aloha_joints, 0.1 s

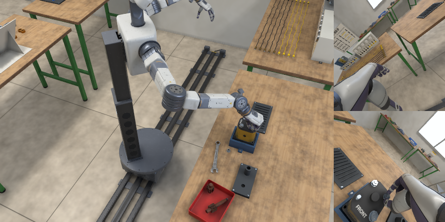R joints 32 97 -48 92 74 -42 36, 475 -635 181, 0 0 -100, 89 -45 0, 4, tips 15 34 124, 15 61 125, 7 45 63, -10 41 57, -22 41 51. L joints 60 53 -41 65 87 -75 -40, 646 425 217, 0 0 -100, -76 65 0, 96, tips 15 10 123, 21 -103 125, 4 -104 126, -13 -104 122, -29 -103 103. Torso joints 815. Base. Camera -217 -1457 1372, 19 66 -73, 95 -30 -3
[1.053, 0.934, -0.707, 1.138, 1.515, -1.309, -0.702, 1.00, 0.015, 0.010, 0.123, 0.021, -0.103, 0.125, 0.004, -0.104, 0.126, -0.013, -0.104, 0.122, -0.029, -0.103, 0.103, 0.560, 1.684, -0.840, 1.603, 1.290, -0.727, 0.623, 0.04, 0.015, 0.034, 0.124, 0.015, 0.061, 0.125, 0.007, 0.045, 0.063, -0.010, 0.041, 0.057, -0.022, 0.041, 0.051, 0.815, 0.000, 0.000, 0.000]

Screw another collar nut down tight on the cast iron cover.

[1.053, 0.935, -0.707, 1.141, 1.515, -1.309, -0.700, 1.00, 0.015, 0.010, 0.123, 0.021, -0.103, 0.125, 0.004, -0.105, 0.126, -0.013, -0.104, 0.122, -0.028, -0.103, 0.103, 0.571, 1.618, -0.788, 1.664, 0.989, -1.005, 1.145, 0.00, 0.017, 0.047, 0.120, 0.017, 0.048, 0.121, 0.007, 0.045, 0.063, -0.010, 0.043, 0.056, -0.022, 0.042, 0.050, 0.815, 0.000, 0.000, 0.000]
